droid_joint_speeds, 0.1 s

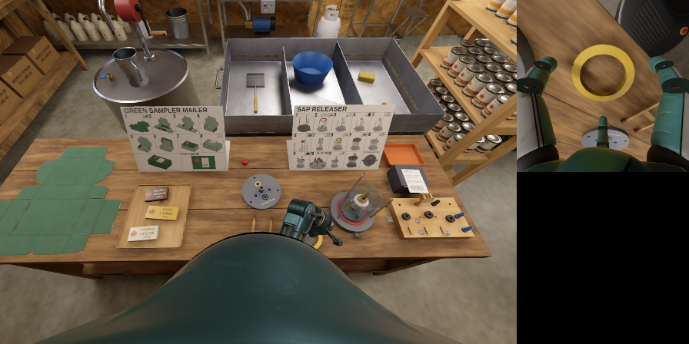R joints 24 -3 104 -33 -78 -125, 350 -185 55, -1 0 -100, -19 98 0, 146, tips 0 -81 153, 70 41 153, -70 41 152. Torso joints 779. Base. Head 1 57. Camera 100 2 860, 54 1 -84, 3 -100 0

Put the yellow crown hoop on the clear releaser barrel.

[0.00, 0.00, -0.14, -0.02, 0.12, 0.08, 0.02, 0.000, 0.000, 0.000, 0.000, 0.000, 0.000, 0.000, 0.000, 0.000, -0.001, 0.000, 0.000, 0.00, 0.00, 0.00]
